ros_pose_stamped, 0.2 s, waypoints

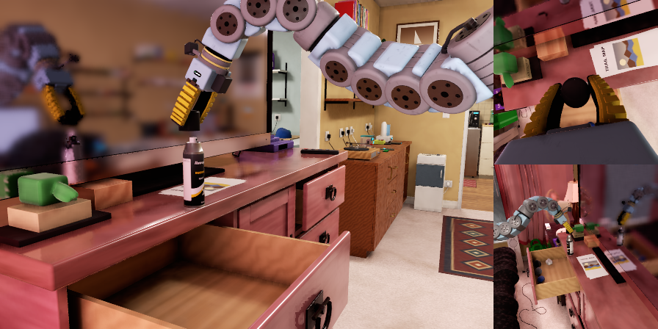R 814 15 1225, 52 1 -85, 1 -100 0, 42. Base. Camera 279 723 1262, 47 -87 -15, -88 -48 0
pose: {position: {x: 0.8135, y: 0.0146, z: 1.2246}, orientation: {x: -0.963, y: -0.007, z: -0.270, w: 0.002}}
gripper: {position: 0.0424}
base: {forward: 0.0000, left: 0.0000, turn_left: 0.000}

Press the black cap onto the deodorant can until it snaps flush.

pose: {position: {x: 0.8111, y: 0.0065, z: 1.2226}, orientation: {x: -0.963, y: -0.006, z: -0.269, w: 0.003}}
gripper: {position: 0.0329}
base: {forward: -0.0001, left: 0.0000, turn_left: 0.000}
